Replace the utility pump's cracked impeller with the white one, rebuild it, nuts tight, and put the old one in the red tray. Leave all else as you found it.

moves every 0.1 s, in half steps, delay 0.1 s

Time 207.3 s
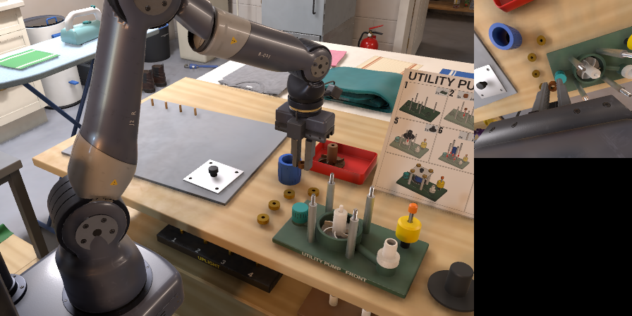C532 R532625444501600501583500444017e466527409

R567476418
R558496428
R544512446
R526536469
R509552487
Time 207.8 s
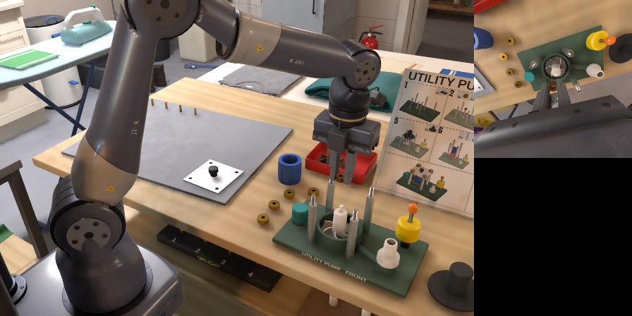C532 R547623426501600500583500444017e472529403

R501554496
R499542499
R497522500
hold
hold
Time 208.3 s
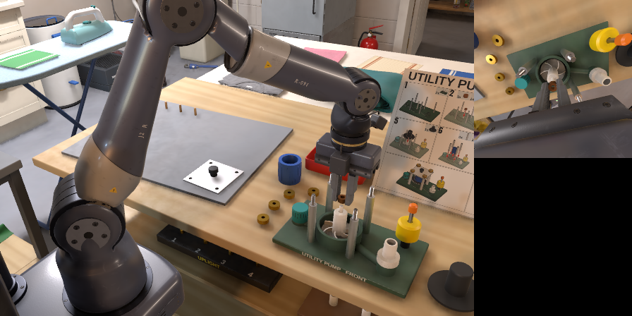C532 R547633425501600500583499444017e478532404

R500500500
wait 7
R499506499
R499514499
R499516499
R500514500
